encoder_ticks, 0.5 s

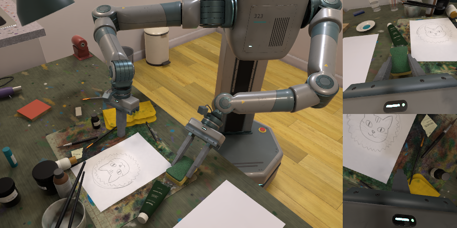R joints 114 95 -123 114 76 -77 59, 427 -616 17, 13 -11 -99, -62 -79 0, 0. L joints 70 -16 -93 73 26 -54 61, 620 -399 25, 56 -58 -60, -72 -70 0, 53. Torso joints 576. Camera 1224 -474 771, -77 5 -64, 6 100 0
3345,3131,647,3343,2910,1167,2721,0,2849,1861,994,2884,2348,1438,2747,53,576

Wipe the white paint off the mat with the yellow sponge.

3341,3130,640,3341,2906,1178,2722,0,2852,1815,999,2777,2381,1490,2701,51,576
